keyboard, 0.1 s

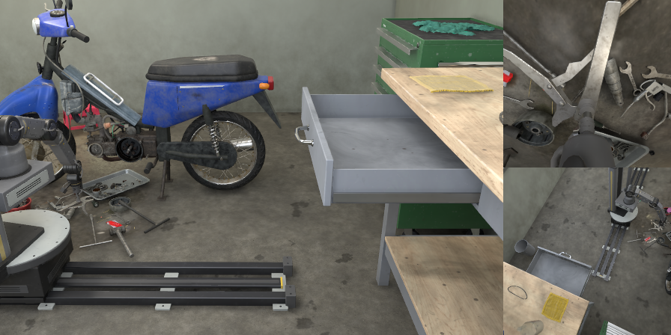R -921 1189 2223, 0 100 0, -99 0 11, 0. Base. Camera 1282, 0 41 91, 100 1 0

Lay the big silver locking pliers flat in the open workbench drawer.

> r1
